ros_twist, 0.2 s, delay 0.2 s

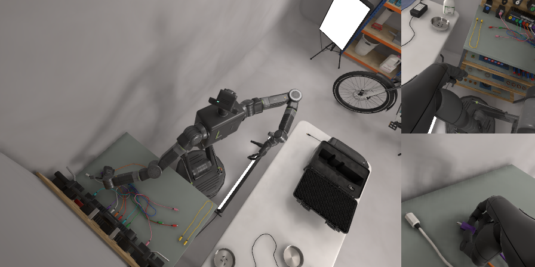R -194 -806 3, -24 -36 -90, -82 57 -1, 0, tips 18 37 105, 18 58 107, 7 45 63, -10 43 56, -22 42 51. L 235 133 258, -63 -41 -66, -71 65 27, 96, tips 15 12 123, 21 -106 124, 4 -106 125, -13 -107 122, -28 -104 102. Base. Camera 539 -696 1720, -35 35 -87, 53 84 13

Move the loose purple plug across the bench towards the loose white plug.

right_twist: {linear: {x: 0.000, y: 0.000, z: 0.000}, angular: {x: 0.00, y: 0.00, z: 0.00}}
right_gripper: {position: 0.000}
right_thumb: {thumb_x: -0.008, thumb_y: -0.033, thumb_z: 0.025}
right_index: {index_x: -0.010, index_y: 0.033, index_z: 0.030}
right_middle: {middle_x: 0.000, middle_y: 0.000, middle_z: -0.002}
right_ring: {ring_x: 0.000, ring_y: 0.000, ring_z: 0.000}
right_little: {little_x: 0.000, little_y: 0.000, little_z: 0.000}
left_twist: {linear: {x: 0.000, y: 0.000, z: 0.000}, angular: {x: 0.00, y: 0.00, z: 0.00}}
left_gripper: {position: 0.096}
left_thumb: {thumb_x: 0.000, thumb_y: 0.000, thumb_z: 0.000}
left_index: {index_x: 0.000, index_y: 0.000, index_z: 0.000}
left_middle: {middle_x: 0.000, middle_y: 0.000, middle_z: 0.000}
left_ring: {ring_x: 0.000, ring_y: 0.000, ring_z: 0.000}
left_little: {little_x: 0.000, little_y: 0.000, little_z: 0.000}
cmd_vel: {linear: {x: 0.000, y: 0.000}, angular: {z: 0.00}}
